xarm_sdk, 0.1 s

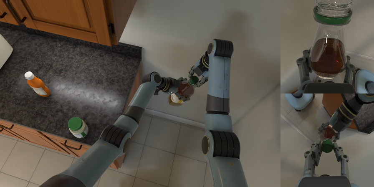R 653 -64 1255, 5 17 -98, 59 79 17, 35. L 670 -59 1117, 31 -75 -58, -95 -29 -12, 73. Camera 122 27 2039, 45 13 -88, 28 -96 0
right.set_servo_cartesian([653.3, -64.5, 1255.5, 170.4, -3.5, 144.0])
right.set_gripper_position(286)
left.set_servo_cartesian([670.3, -59.0, 1116.7, -168.5, -53.4, -82.0])
left.set_gripper_position(601)

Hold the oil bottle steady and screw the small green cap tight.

right.set_servo_cartesian([654.6, -65.9, 1255.8, 169.7, 0.6, 164.7])
right.set_gripper_position(195)
left.set_servo_cartesian([669.9, -58.4, 1118.9, -168.4, -53.2, -82.2])
left.set_gripper_position(544)
